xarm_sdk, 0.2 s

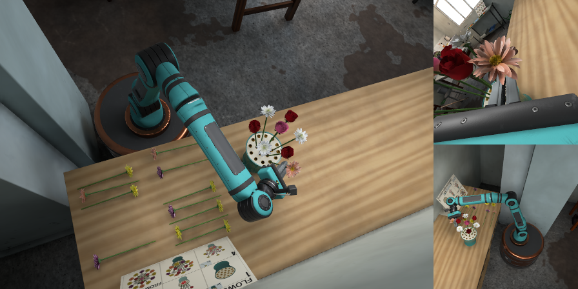R 757 262 1051, -29 88 -37, 89 11 -44, 4. Base. Camera 832 -184 1968, -26 28 -92, 51 85 11
arm.set_servo_cartesian([756.8, 262.4, 1051.3, -130.5, -55.0, 53.3])
arm.set_gripper_position(31)
base.move(0.0, 0.0, 0.0)

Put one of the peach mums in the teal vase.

arm.set_servo_cartesian([750.4, 264.0, 1040.1, -130.8, -54.8, 53.6])
arm.set_gripper_position(47)
base.move(0.0, -0.1, 0.0)
